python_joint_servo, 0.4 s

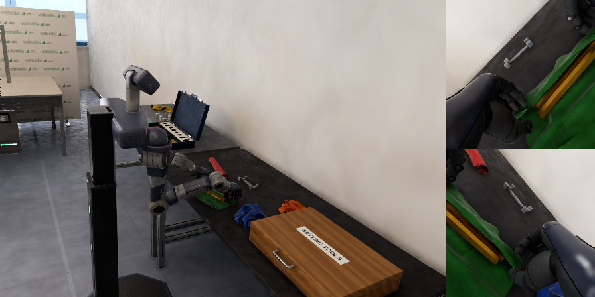R joints -57 21 66 102 15 -70 -47, 522 -102 880, 24 9 -97, 82 51 25, 24, tips 15 27 124, 21 66 125, 4 67 125, -13 67 122, -28 68 109. L joints 46 36 -103 113 -13 -86 66, 452 86 880, 24 8 -97, -97 -4 -25, 24, tips 15 -27 124, 21 -66 125, 4 -66 125, -12 -67 122, -28 -68 110. Torso joints 598. Base. Camera -312 -1577 1799, 43 83 -35, 90 -43 8
right.servo_j([-0.993, 0.360, 1.143, 1.779, 0.256, -1.229, -0.812])
right.gripper.move(0.024)
right.move_thumb(0.015, 0.027, 0.124)
right.move_index(0.021, 0.066, 0.125)
right.move_middle(0.004, 0.067, 0.125)
right.move_ring(-0.013, 0.067, 0.122)
right.move_little(-0.028, 0.068, 0.109)
left.servo_j([0.800, 0.633, -1.800, 1.977, -0.234, -1.493, 1.160])
left.gripper.move(0.024)
left.move_thumb(0.015, -0.027, 0.124)
left.move_index(0.021, -0.066, 0.125)
left.move_middle(0.004, -0.066, 0.125)
left.move_ring(-0.012, -0.067, 0.122)
left.move_little(-0.028, -0.068, 0.110)
torso.move(0.598)
base.move(0.000, 0.000, 0.000)

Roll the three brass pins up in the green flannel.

right.servo_j([-0.913, 0.432, 1.102, 1.770, 0.198, -1.331, -0.846])
right.move_thumb(0.015, 0.026, 0.124)
right.move_index(0.021, 0.067, 0.125)
left.servo_j([0.795, 0.647, -1.736, 2.001, -0.147, -1.515, 1.108])
left.gripper.move(0.025)
left.move_index(0.021, -0.067, 0.125)
left.move_middle(0.004, -0.067, 0.125)
left.move_ring(-0.013, -0.066, 0.122)
left.move_little(-0.028, -0.068, 0.109)
